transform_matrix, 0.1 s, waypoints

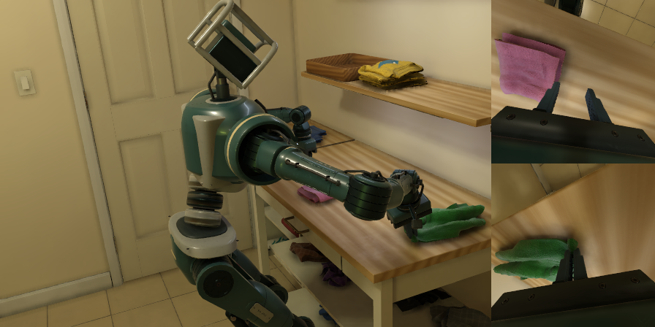R 456 -281 810, 32 25 -91, -94 18 -28, 4. L 387 251 848, 1 -4 -100, -10 99 -4, 49. Base. Camera -376 -1358 1524, 30 89 -33, 93 -35 -9
right matrix: -0.094 -0.944 0.315 0.456 -0.951 0.180 0.253 -0.281 -0.296 -0.276 -0.915 0.810; gripper: 0.004
left matrix: -0.995 -0.098 0.009 0.387 -0.099 0.994 -0.039 0.251 -0.006 -0.040 -0.999 0.848; gripper: 0.049
base: 0.000 0.000 0.000

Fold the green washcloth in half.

right matrix: -0.064 -0.943 0.325 0.416 -0.951 0.157 0.267 -0.276 -0.303 -0.292 -0.907 0.810; gripper: 0.000
left matrix: -0.995 -0.099 0.010 0.387 -0.099 0.994 -0.038 0.251 -0.006 -0.039 -0.999 0.848
base: 0.000 -0.001 0.000
